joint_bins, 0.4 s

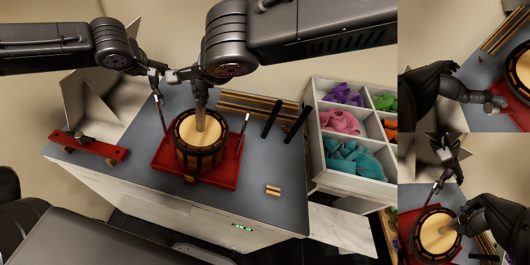R joints 131 8 -111 110 86 -51 79, 436 107 261, 0 3 -100, 87 50 2, 18, tips 12 22 104, 20 53 105, 5 53 105, -8 36 47, -18 35 43. L joints 125 68 -123 123 71 -59 55, 499 253 199, -1 0 -100, -100 9 1, 81, tips 59 18 87, 18 -104 94, 4 -105 96, -11 -105 92, -24 -101 75. Torso joints 733. Base. Head 17 52. Camera 131 15 545, 58 18 -79, 29 -96 -1

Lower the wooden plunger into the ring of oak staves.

113 119 110 137 90 138 161 12 128 128 128 128 128 128 128 128 128 128 128 128 128 128 128 128 128 128 128 127 128 128 255 128 128 128 128 128 128 128 128 128 128 128 128 128 128 128 129 128 128 128 128 128
